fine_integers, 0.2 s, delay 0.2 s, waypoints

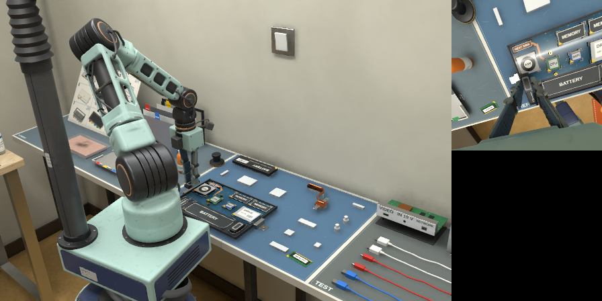R 442 200 853, 1 1 -100, -25 -97 -1, 21. Base. Camera -665 -659 1655, 75 49 -45, 52 -85 -6
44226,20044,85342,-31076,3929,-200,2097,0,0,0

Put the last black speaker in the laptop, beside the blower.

38767,20578,83742,-31267,2897,-115,1427,26,-53,-1
